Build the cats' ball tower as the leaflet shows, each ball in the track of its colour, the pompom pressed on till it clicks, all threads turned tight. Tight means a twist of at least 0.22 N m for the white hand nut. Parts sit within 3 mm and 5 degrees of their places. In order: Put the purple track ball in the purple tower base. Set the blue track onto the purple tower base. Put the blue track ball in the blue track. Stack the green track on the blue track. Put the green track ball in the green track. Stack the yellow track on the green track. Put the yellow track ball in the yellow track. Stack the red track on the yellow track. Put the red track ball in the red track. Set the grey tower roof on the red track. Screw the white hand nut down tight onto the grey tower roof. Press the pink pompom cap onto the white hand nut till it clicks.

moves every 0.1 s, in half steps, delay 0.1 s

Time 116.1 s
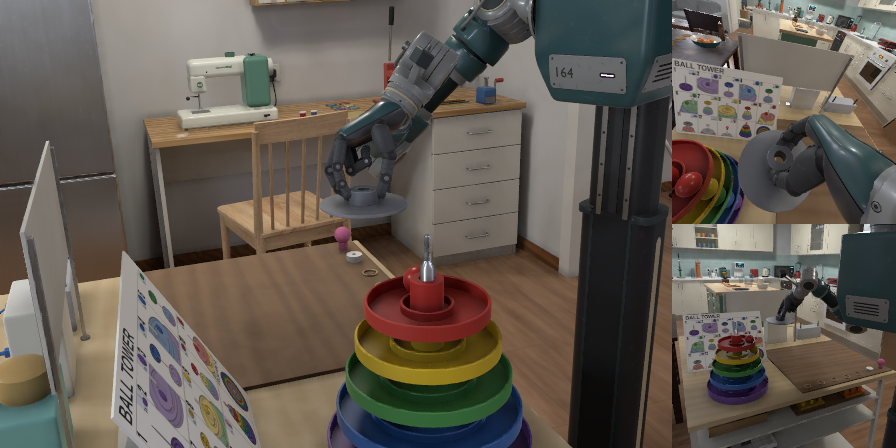C519 R506572504501592460400500498032t515521624i524569626m506570625r490543556l478542551e515575586

R538462399499472501500
R539470398499472501500
R542478395499472501500e503476419
R540486399500476500500
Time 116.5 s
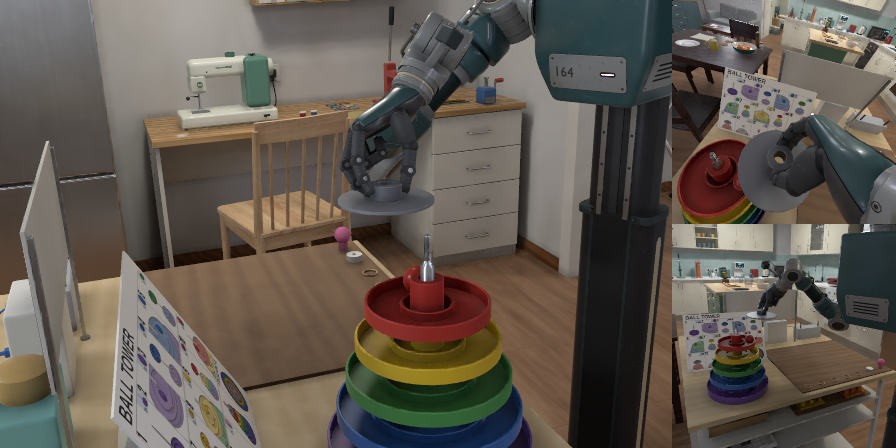C519 R514566483508592461402500479032t515522624i524569626m506570625r490543556l478542551e516571567

R538494408500482500500
R534504420499488501500e510484447
R528508436497492500500e500478465
R518508457e495478479
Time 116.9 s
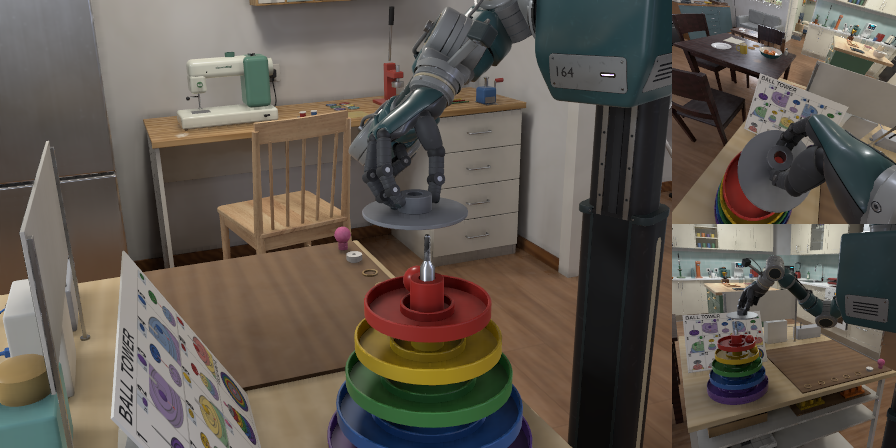C519 R520565466513592463405500468032t515522624i524569626m506570625r490543556l478542551e517568557

R509504481e495488490
hold
hold
hold
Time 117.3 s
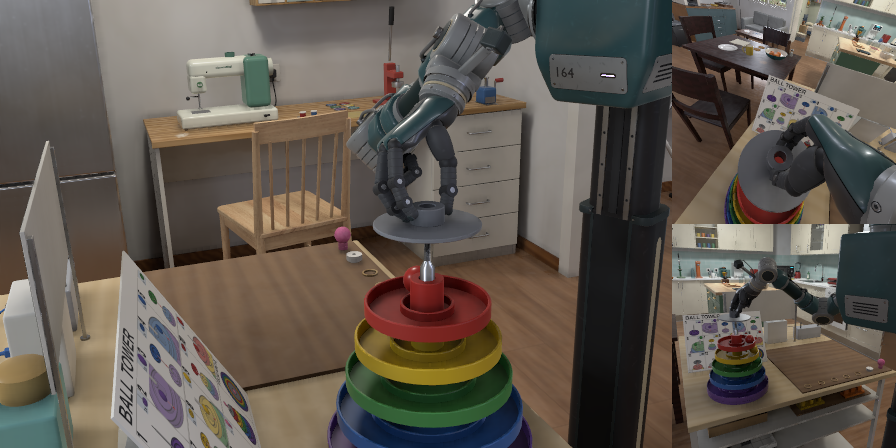C519 R522567461514592462406500466032t515522624i524569626m506570625r490543556l478542551e517566554

hold
hold
R504500501
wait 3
R503502500
R503510500
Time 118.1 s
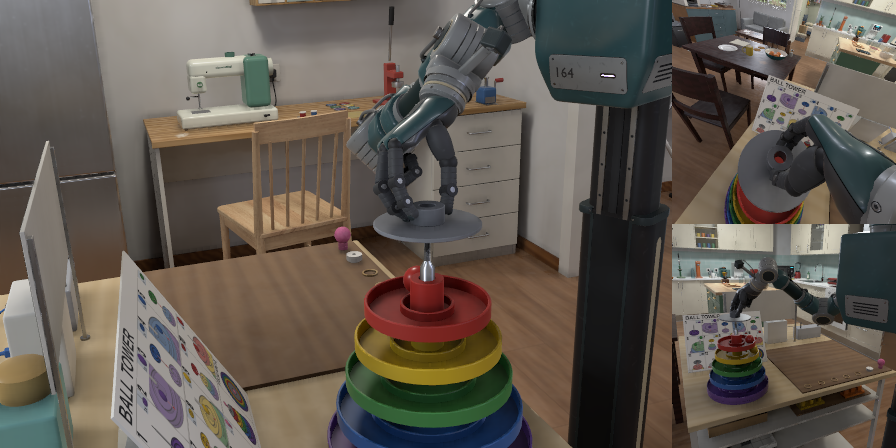C519 R522567461514591462406500467032t515522624i524569626m506570625r490543556l478542551e517566554

R503518500503500500500
R503524500
R504528501
R503538503
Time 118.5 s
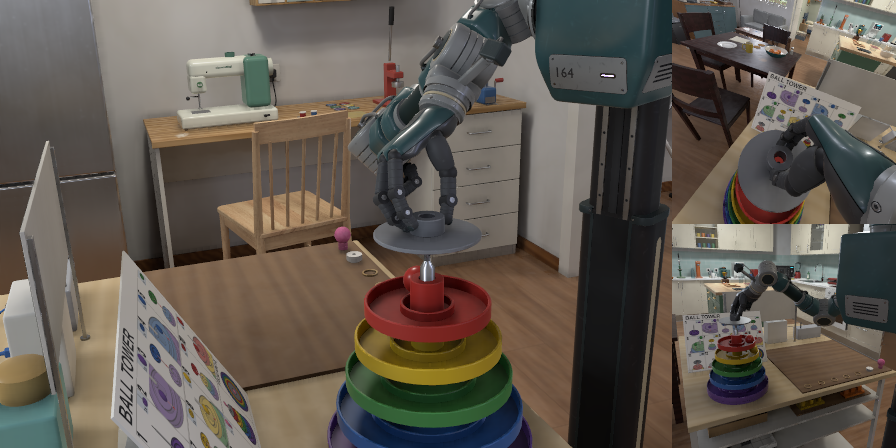C519 R522571461514592463406501466032t515522624i524569626m506570625r490543556l478542551e517567555

R503544503
R506548503
R506544503
R504538501
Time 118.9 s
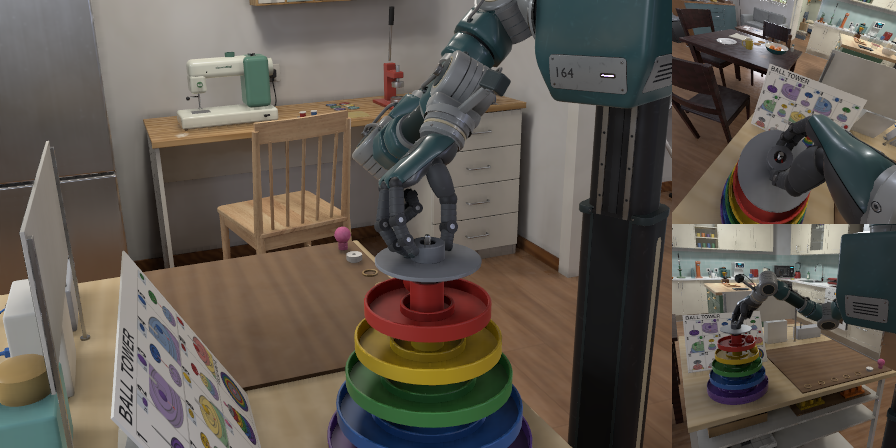C519 R522580461514592463406501466032t515522624i524569626m506570625r490543556l478542551e519571559

R504526501
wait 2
R504502501
hold
Rt501514497i499492498m500493498
Rt499500500i500499500m500499500
R504500501t500499500i500501500m500501500
Rt500498500i500501500m500502500
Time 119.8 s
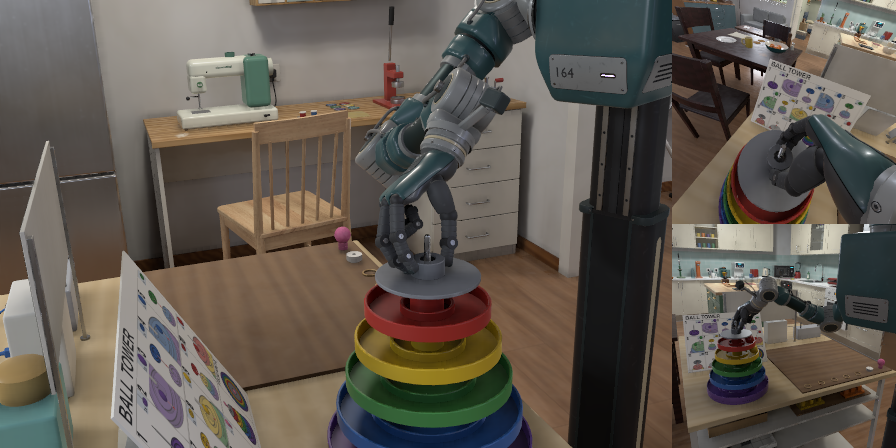C519 R522584462514592463406500466034t516521624i524570626m507570625r490543556l478542551e520574561

Rt500498500i500502500m500502500
Rt500498500i499502500m500503500
Rt500493500i499510499m500509500r500499504l501498502
Rt500491500i499512499m499515500l500499503
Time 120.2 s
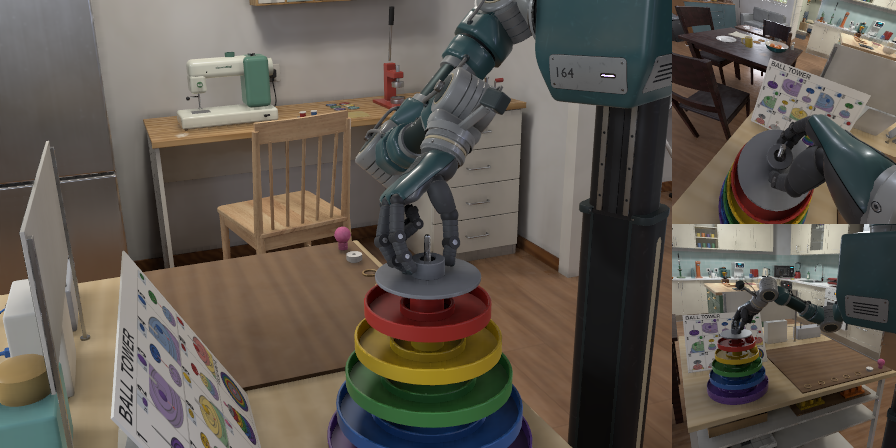C519 R523584462514592463406501466042t516518624i524575626m507574625r490543556l478542551e520574561

R499492507i500509499m499515500r500498507l501498506
R494476522t499496500m499512500l500500504
R489462536m500503500r500500503l500499502
R488456543m500496500r500500502l500500502
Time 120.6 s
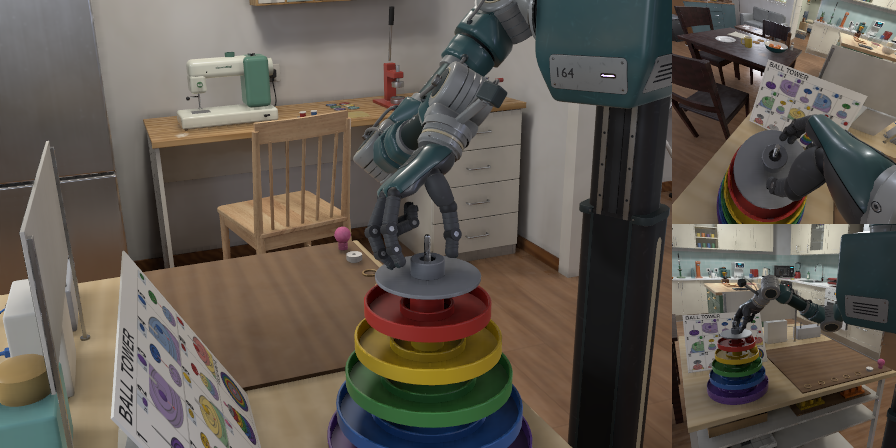C519 R521580466514592463406501467061t515510624i524584625m506590625r490541563l478540557e518573563

R490464534i500499500m500494500r500500502
R497480516
Rr500500502l501500501
R504500498r500499501
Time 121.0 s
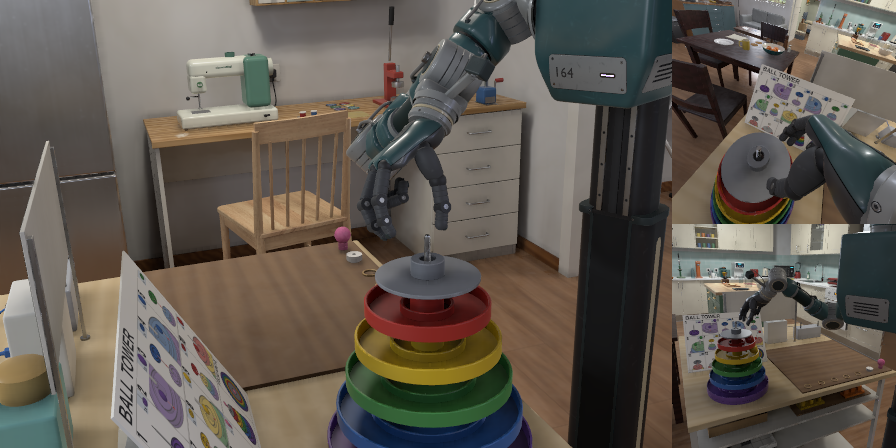C519 R519576470514592463406501466058t515510624i524583625m506584625r490541565l478540558e516572565

hold
Rl500499501
hold
Rt500498501i499504501m500494499
Rt500491501i496511501m499479490
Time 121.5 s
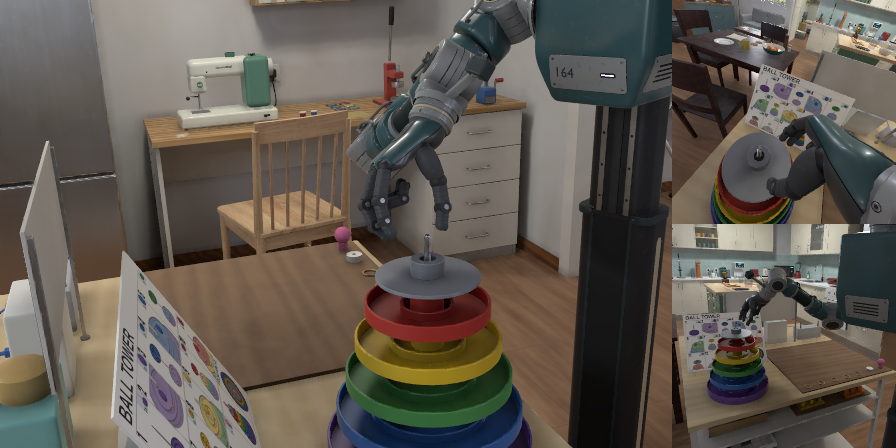C519 R520576470514592463406501466058t515510624i524584625m506583625r490540566l478539559e516572565

Rt500484500i494517500m499466472
Rt500481498i494515499m500467458
Ri495512498m501482463
Ri498506498m501493480
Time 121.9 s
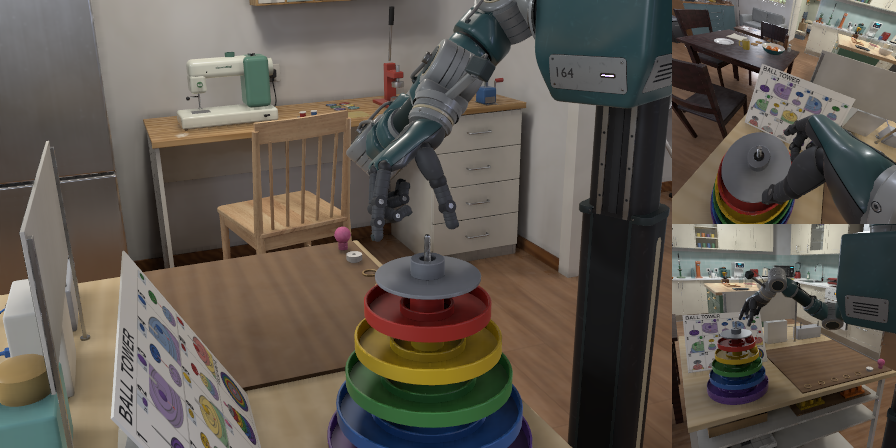C519 R520576470514592463406501466068t515491624i517603625m505545584r490540566l478539559e516572565

Ri498502499m501499492
Rm500499495
Ri499502499
hold
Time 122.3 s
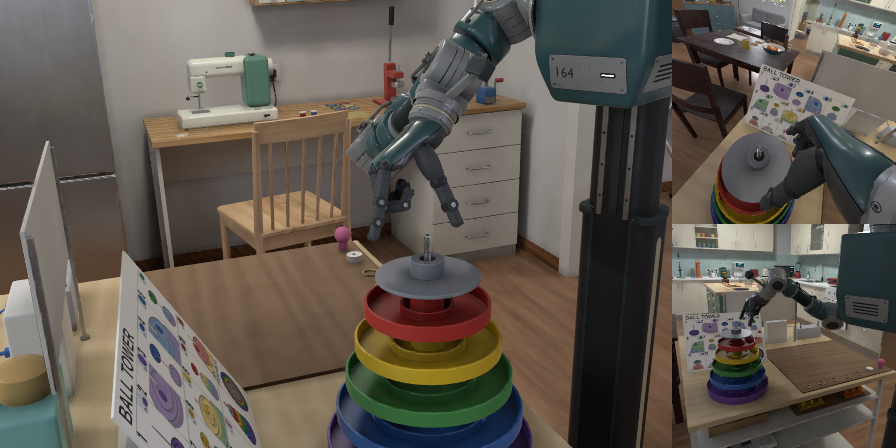C519 R520576470514592463406501466070t515488623i515603625m506544575r490540566l478539559e516572565

hold
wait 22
R493508537501502499500t501504501i500499500e488502537
R482516576501506499500t501511502i500493501e485508573
R477526603504514498500t500516501i500488500e489512593
